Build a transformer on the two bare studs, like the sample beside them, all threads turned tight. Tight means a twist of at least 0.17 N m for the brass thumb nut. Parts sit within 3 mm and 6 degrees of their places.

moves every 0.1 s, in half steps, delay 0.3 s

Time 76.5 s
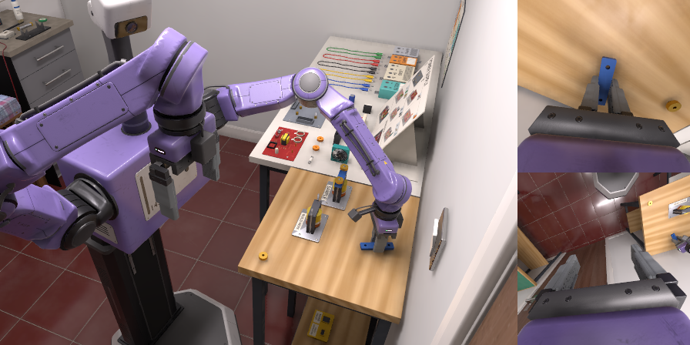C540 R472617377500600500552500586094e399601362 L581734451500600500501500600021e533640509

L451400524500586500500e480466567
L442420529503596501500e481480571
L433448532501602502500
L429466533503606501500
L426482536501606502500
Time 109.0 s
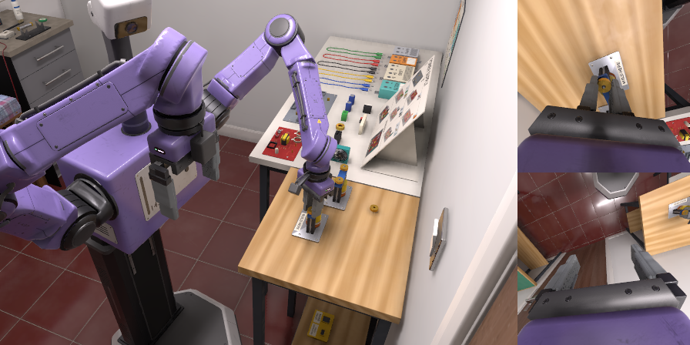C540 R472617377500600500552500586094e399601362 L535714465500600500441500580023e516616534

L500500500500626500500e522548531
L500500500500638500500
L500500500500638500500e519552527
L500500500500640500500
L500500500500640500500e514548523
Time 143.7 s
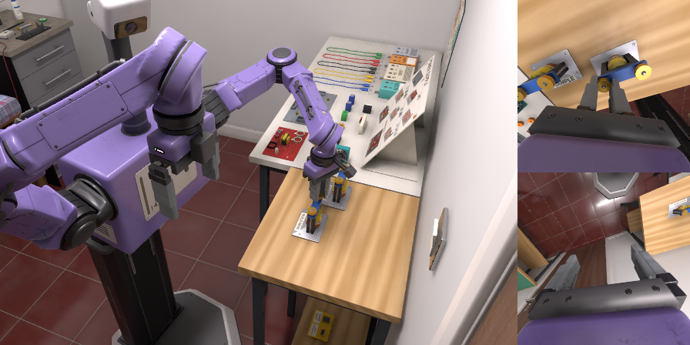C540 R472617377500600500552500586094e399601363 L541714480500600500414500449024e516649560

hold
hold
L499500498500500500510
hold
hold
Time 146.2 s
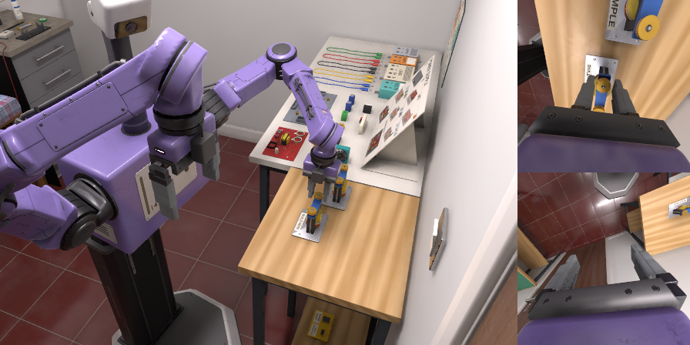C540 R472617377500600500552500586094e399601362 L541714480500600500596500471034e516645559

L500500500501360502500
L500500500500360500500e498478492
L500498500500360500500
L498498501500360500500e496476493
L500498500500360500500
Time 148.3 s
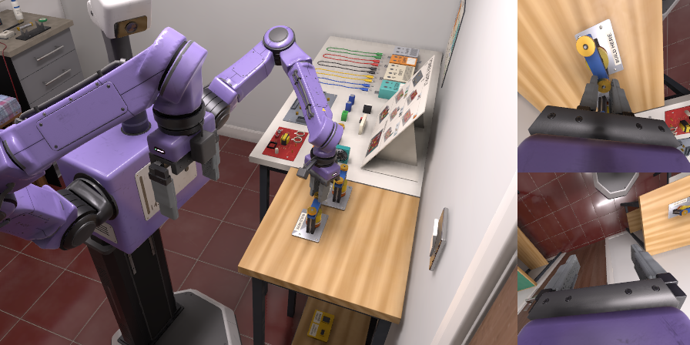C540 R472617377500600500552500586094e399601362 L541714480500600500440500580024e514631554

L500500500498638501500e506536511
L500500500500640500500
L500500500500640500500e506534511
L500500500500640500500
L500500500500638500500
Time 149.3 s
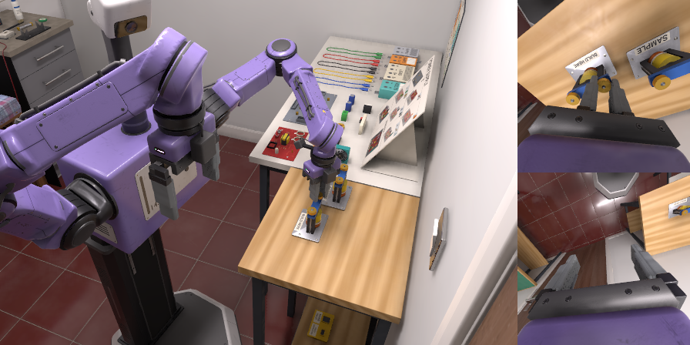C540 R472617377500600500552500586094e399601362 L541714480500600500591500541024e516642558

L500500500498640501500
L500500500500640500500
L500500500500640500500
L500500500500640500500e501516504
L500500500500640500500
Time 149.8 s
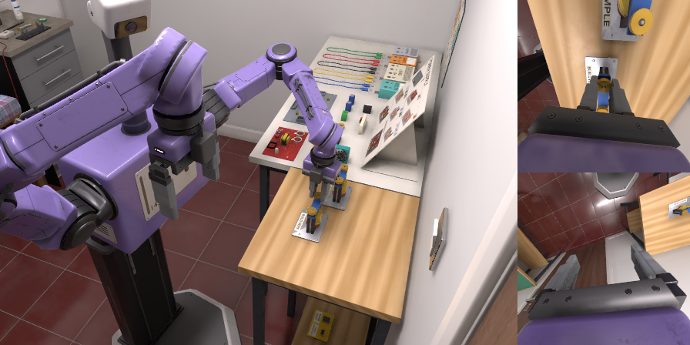C540 R472617377500600500552500586094e399601362 L541714480500600500581500442024e516646559

L500500500500640500500
L500500500500640500500
L500500500500638500500
L500500500500640500500
L500500500500640500500
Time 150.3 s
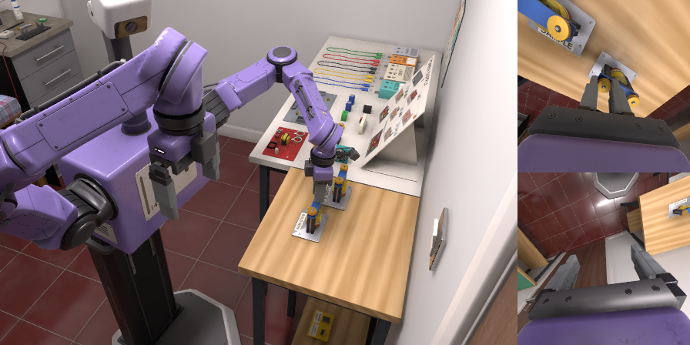C540 R472617377500600500552500586094e399601362 L541714480500600500490500401024e516648559

L500500500498636501500
L500500500498616501500
L500500500498590501500
L500500500500554500500
L500500500500526500500
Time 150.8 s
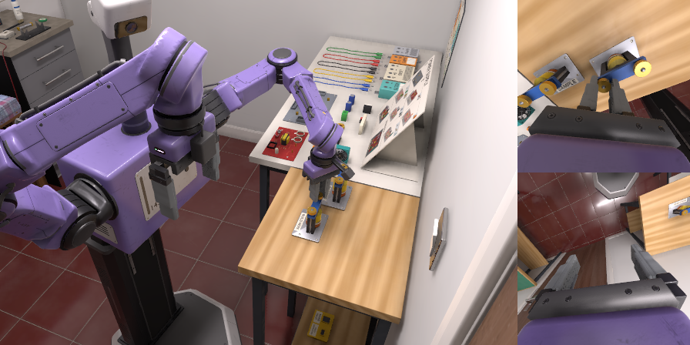C540 R472617377500600500552500586094e399601362 L541714480500600500409500458024e516650560

hold
hold
hold
L500498500500500500510
hold
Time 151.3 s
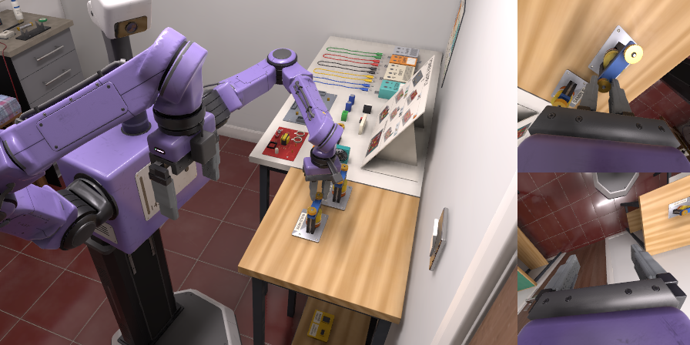C540 R472617377500600500552500586094e399601362 L541714480500600500401500489023e516650560

hold
L500500500
L500500500500474500500
L500500500500432500500e500502500
L500500500500390500500
L500500500500370500500
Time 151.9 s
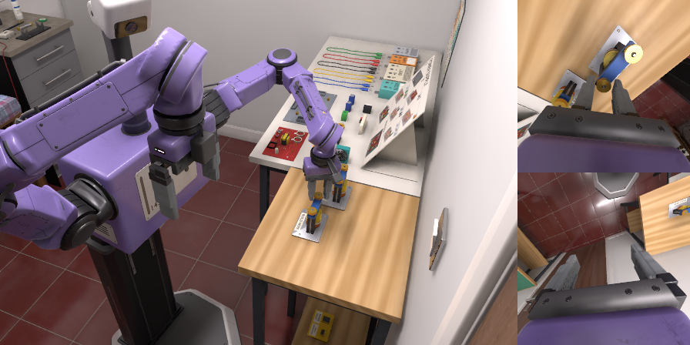C540 R472617377500600500552500586094e399601362 L541714480500600500401500489033e516650560

L500500500500364500500
L499500498500364500500
L499500498500364500500
L500500500500364500500e500496500
L500500500500362500500
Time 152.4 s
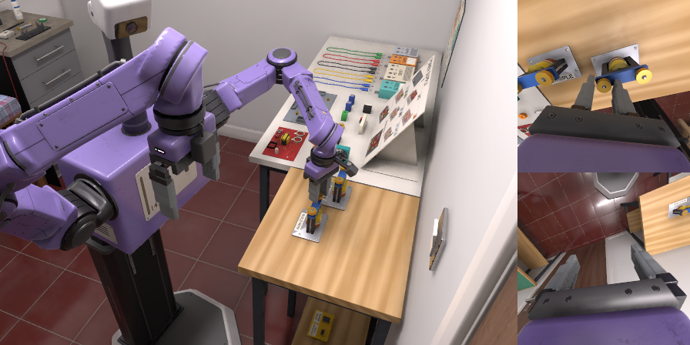C540 R472617377500600500552500586094e399601362 L541714480500600500433500426034e516650560

L500500500500362500500
L500500500500362500500
L500500500500364500500
L500500500501364502500
L500500500501364502500e499490498
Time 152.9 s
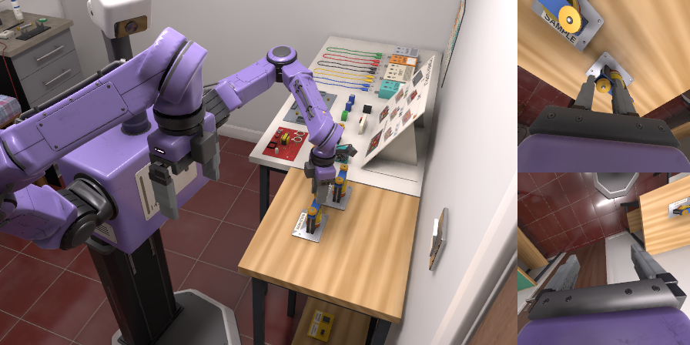C540 R472617377500600500552500586094e399601362 L541714480500600499529499404034e516648559

L500498500501364502500
L498500501500364500500
L500498500500364500500
L500500500500364500500e499486496
L500500500500362500500
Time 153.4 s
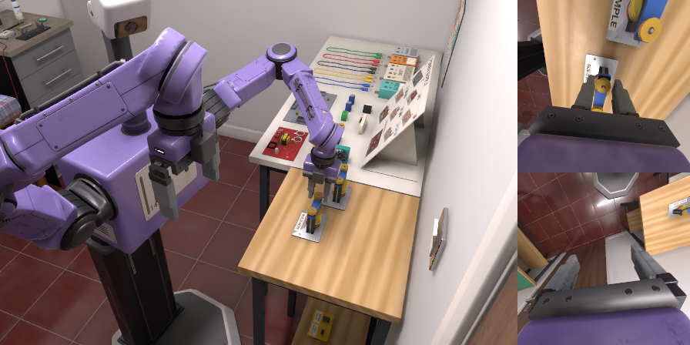C540 R472617377500600500552500586094e399601362 L541714480500600500597500475034e516645559

L500500500501362502500
L500500500500364500500e498480494
L500500500500364500500
L498500501500376500500
L500498500500396500500e498484494
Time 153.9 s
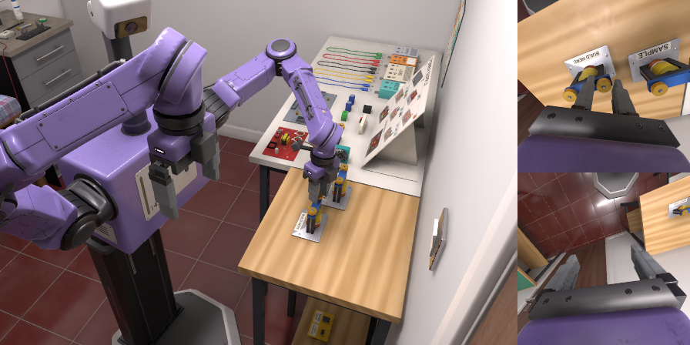C540 R472617377500600500552500586094e399601362 L541714480500600500572500570034e515641558

L500498500500430500500
L500500500500462500500
hold
hold
L500500500500502500467
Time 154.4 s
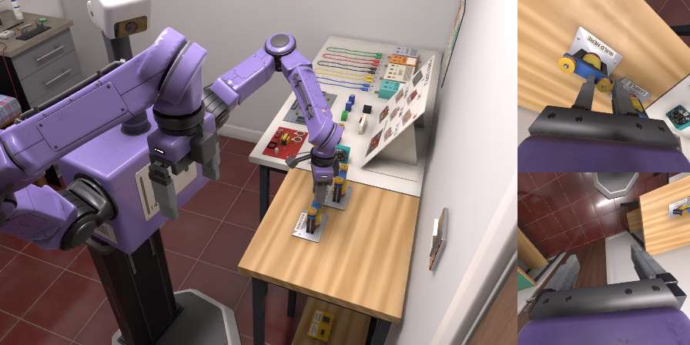C540 R472617377500600500552500586094e399601362 L541714480500600500494500600033e515637557

hold
hold
hold
L500500500500524500500
L500500500500568500500
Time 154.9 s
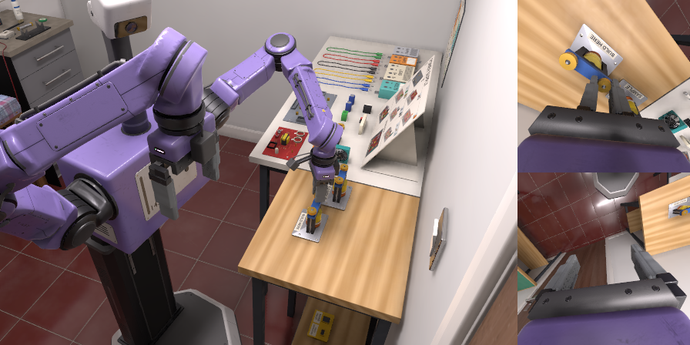C540 R472617377500600500552500586094e399601362 L541714480500600500489500599024e515637557

L500500500500610500500
L500500500500632500500e503528510
L500500500500638500500
L500500500500638500500
L500500500500640500500
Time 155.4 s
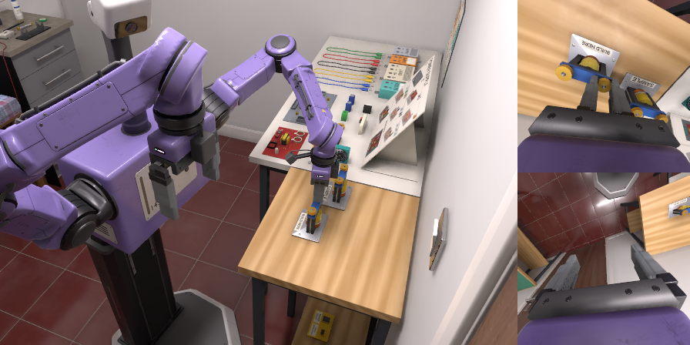C540 R472617377500600500552500586094e399601362 L541714480500600500530500595024e515639557

L500500500500640500500
L500500500500640500500e502522506
L500500500500638500500
L500500500500638500500
L500500500500638500500
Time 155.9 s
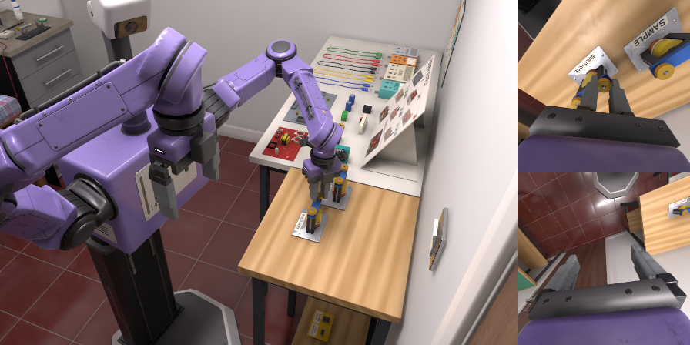C540 R472617377500600500552500586094e399601362 L541714480500600500598500522024e516643558

L500500500500638500500
L500500500500638500500
L500500500500640500500
L502500499500640500500
L502500499500640500500
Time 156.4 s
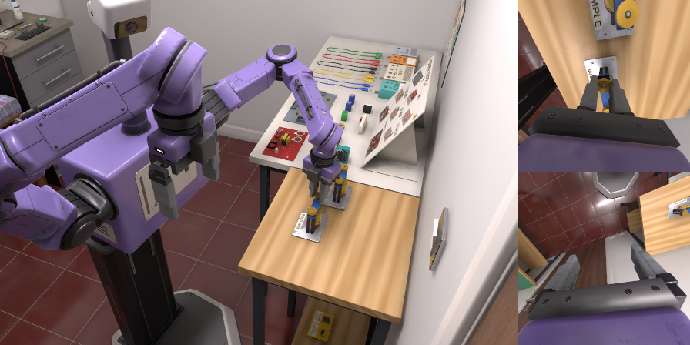C540 R472617377500600500552500586094e399601362 L541714480500600500569500427024e516646559

L502500499500638500500e501516504
L502500499500638500500
L502500499500638500500
L502500499500626500500
L502500499498606501500
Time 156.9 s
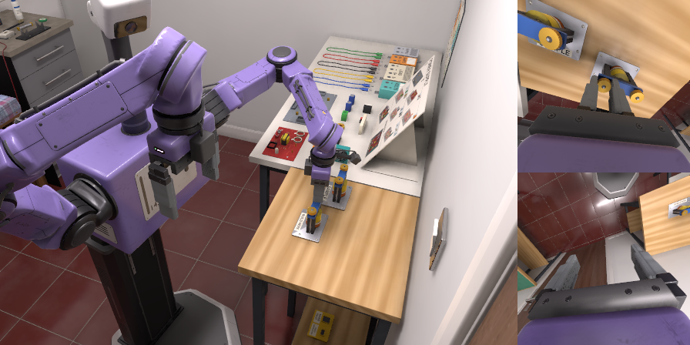C540 R472616377500600500552500586094e399601362 L541714480500600500472500404024e516648559

L502500499498572501500
L500500500500540500500
L500500500
hold
hold
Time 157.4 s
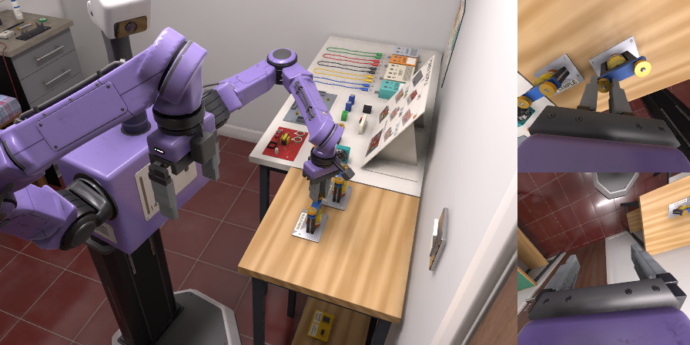C540 R472617377500600500552500586094e399601362 L541714480499600500412499452024e516650560

L500500500500500500511
hold
hold
hold
L500490500
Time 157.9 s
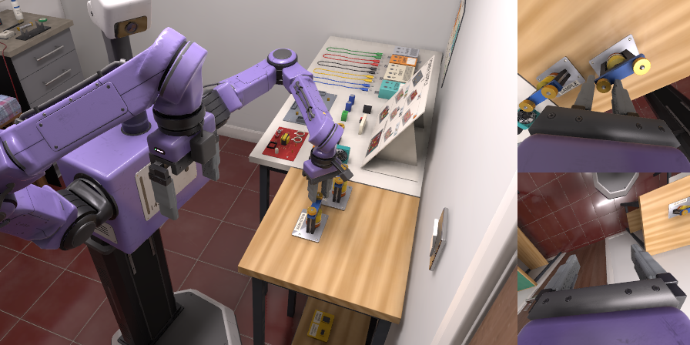C540 R472617377500600500552500586094e399601362 L541714480500600500410500455035e516650559

L500474500
L498450501499500498525
L492426502
L481410506
L470406512
L464420513
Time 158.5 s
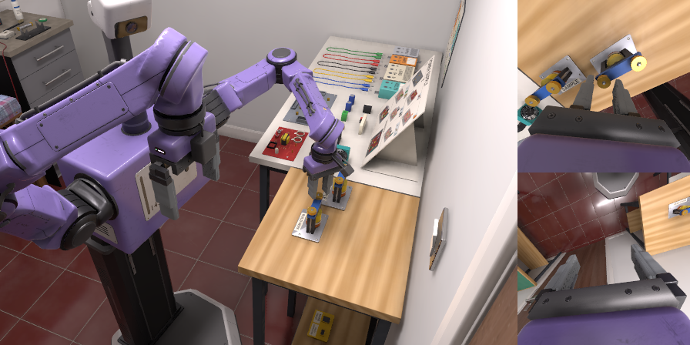C540 R472617377500600500552500586094e399601362 L541709480500600500410500455052e516649560

L469440514501500502500
L478462509
hold
L496494501
hold
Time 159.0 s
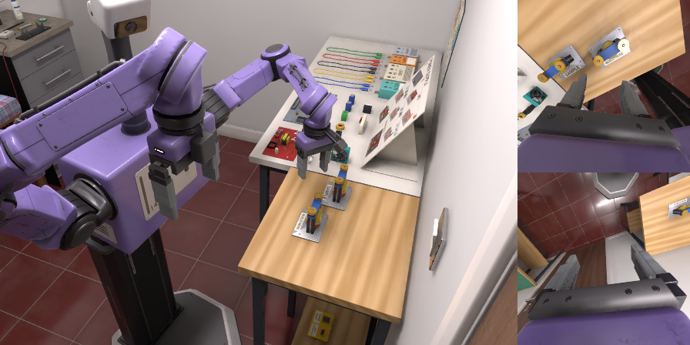C540 R472617377500600500552500586094e399601362 L535692482500600499410500456060e513648563

hold
hold
hold
hold
hold
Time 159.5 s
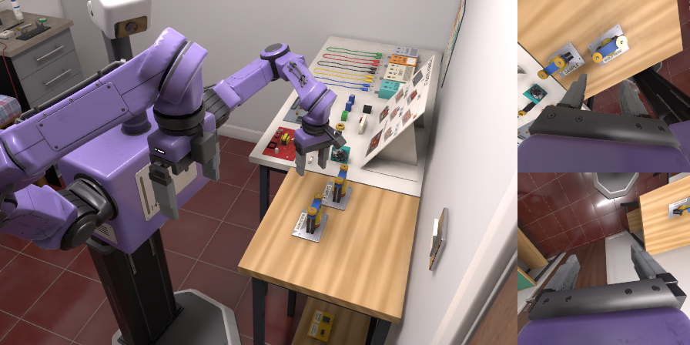C540 R472617377500600500552500586094e399601362 L534690483500600500410500455060e512647563

hold
hold
hold
hold
hold
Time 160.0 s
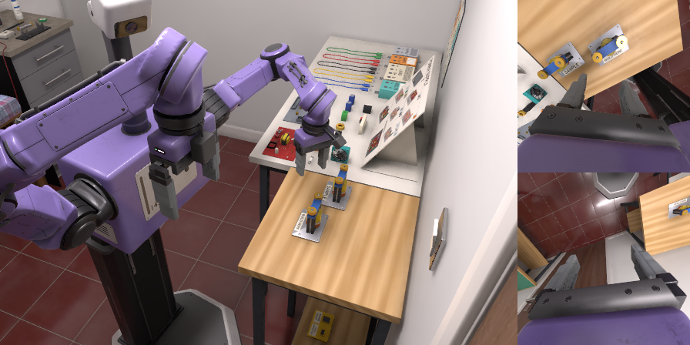C540 R472617377500600500552500586094e399601362 L534690483500600500410500455060e512647563

done
